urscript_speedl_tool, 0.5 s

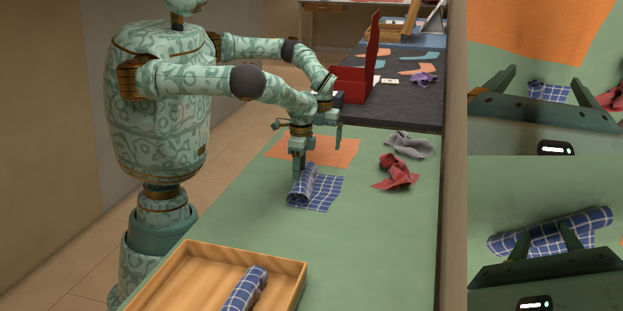R 198 656 1488, 0 100 0, 35 0 94, 59. L 285 629 1655, 0 100 0, 93 0 -37, 110. Base. Camera 1512, 0 38 93, 100 0 0

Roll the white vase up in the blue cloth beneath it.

speedl(in_tool([-0.055, -0.001, -0.003, 0.00, 0.00, 0.00]), a=5) # right
rq_move(118) # right
speedl(in_tool([0.000, 0.000, 0.000, 0.00, 0.00, 0.00]), a=5) # left
rq_move(0) # left
set_base([0.000, 0.000, 0.000])
